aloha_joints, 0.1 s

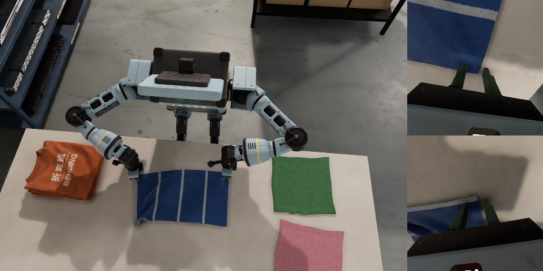R joints 109 58 -98 122 -103 78 -37, 427 -255 841, 5 2 -100, -98 -21 -5, 36. L joints 119 51 -111 133 74 -74 -6, 373 201 842, 7 -1 -100, -100 0 -7, 36. Torso joints 407. Base. Camera 962 189 2418, -45 -7 -89, -11 99 -3
[2.075, 0.890, -1.943, 2.316, 1.285, -1.285, -0.103, 0.33, 1.898, 1.014, -1.703, 2.125, -1.806, 1.364, -0.647, 0.33, 0.407, 0.000, 0.000, 0.000]

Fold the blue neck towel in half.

[2.069, 0.887, -1.945, 2.307, 1.279, -1.280, -0.107, 0.33, 1.893, 1.009, -1.703, 2.113, -1.810, 1.359, -0.654, 0.33, 0.407, 0.000, 0.000, 0.000]
